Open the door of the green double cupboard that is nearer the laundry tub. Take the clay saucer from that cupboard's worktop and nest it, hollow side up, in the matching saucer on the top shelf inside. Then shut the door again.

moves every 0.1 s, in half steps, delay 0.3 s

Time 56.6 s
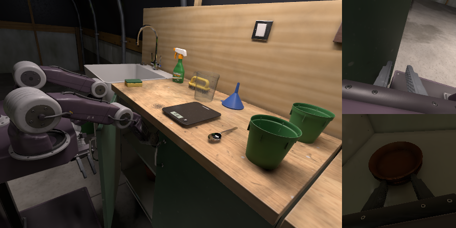C525 R507669494540555573588500452055e453584410 L417671412555556438425500433033e407581479

R484500472509492495500
R488498479507494496500
hold
R497498497
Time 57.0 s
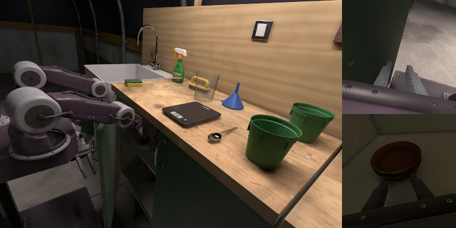C525 R505669490538550578590500456055e455582410 L417671412555556438425500433033e407581479

hold
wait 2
R495498491502500499500
R489496481504498499500
R477492464506496498500
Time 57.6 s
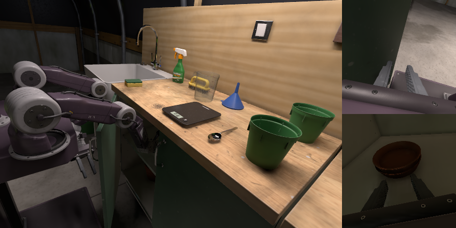C525 R504669488537548580591500458055e456582409 L417671412555556438425500433033e407581479

R467490449506494498500
R459486436506494498500
R451486424504494499500
R446490415
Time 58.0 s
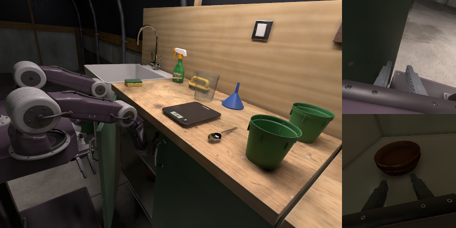C525 R502668484537546581591500459055e458580408 L417671412555556438425500434033e407581479

R447494409503498500500
R453498404503498500500
R456502398504498502500
R462502393503498503500
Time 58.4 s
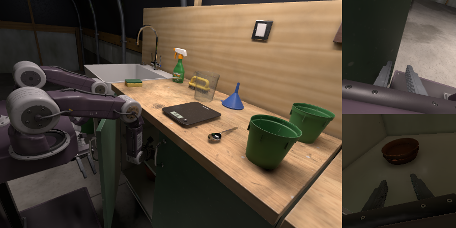C525 R492666468534543583592500462055e463573406 L417671412555556438425500433033e407581479

R471502391500498503500
R478500390500498503500
R482500389498500504500 L500500500
R495498389 L501502504501498502500
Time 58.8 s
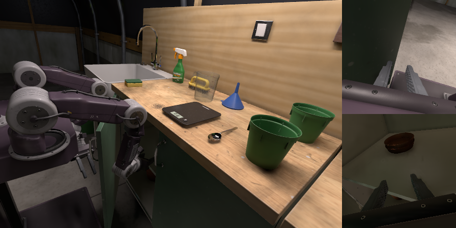C525 R483666447534543584593501462055e470574396 L417671412555556438425500434033e407581479

R508496391498500501500 L503506513504496505500
R523496391498502501500 L508512525508494506500
R534494395497502500500 L513516534511492509500
R542494404497502497500 L515516537511492509500
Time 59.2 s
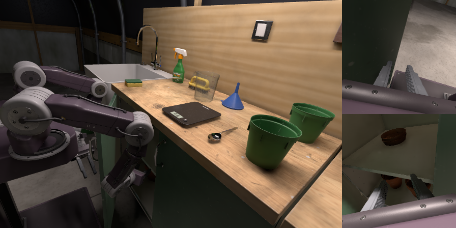C525 R480666423533545583592503462055e480576371 L417671413555556438426500433033e407580479

R544494416496502495500 L516516534509492508500
R534496438 L514512525508494506500
R520496459497500500500 L510506518507496505500
R510498481 L505502509
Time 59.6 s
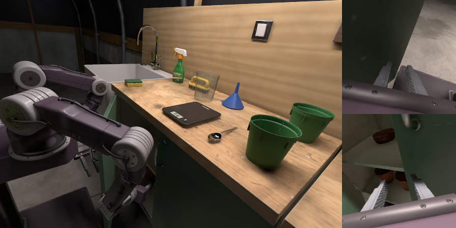C525 R487664402535545582592502460055e480572342 L420674419555563445429500430033e408577479

hold
hold
hold
hold
